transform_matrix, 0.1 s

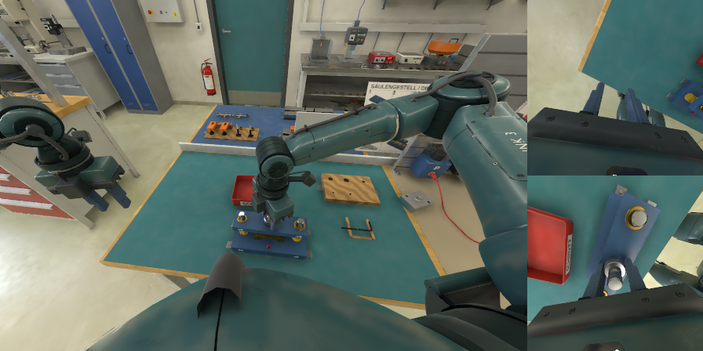R 350 -74 108, 0 0 -100, -95 -31 0, 35. L 410 289 182, 1 0 -100, 0 -100 0, 38. Base. Head -10 45. Camera 109 -14 519, 70 -12 -71, -17 -99 0
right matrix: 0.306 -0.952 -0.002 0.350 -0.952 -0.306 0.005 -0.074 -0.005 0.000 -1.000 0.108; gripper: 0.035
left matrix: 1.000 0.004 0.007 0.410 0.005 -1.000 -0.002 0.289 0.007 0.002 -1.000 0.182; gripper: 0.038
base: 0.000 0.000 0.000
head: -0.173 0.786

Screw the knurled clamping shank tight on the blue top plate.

right matrix: 0.259 -0.966 0.000 0.350 -0.966 -0.259 0.007 -0.074 -0.007 -0.002 -1.000 0.108; gripper: 0.000
left matrix: 1.000 0.005 0.007 0.410 0.005 -1.000 -0.003 0.289 0.007 0.003 -1.000 0.182
